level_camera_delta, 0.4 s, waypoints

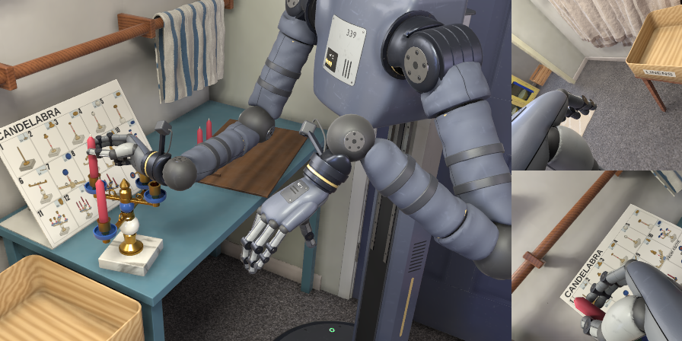R -348 588 1120, -100 5 -7, -7 -1 100, 17, tips 18 30 124, 24 62 125, 8 62 125, -10 43 56, -22 42 51. L 54 570 741, 0 100 0, 92 0 40, 96, tips 15 12 123, 21 -105 124, 4 -107 125, -13 -107 122, -28 -104 102. Base. Camera 882, 1 49 87, 100 -3 0

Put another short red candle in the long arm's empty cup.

R530500505500501500516t498493500i500509500m499509500r500499507l501497506 L500500500t500500500i500500500m500501499 B500500500
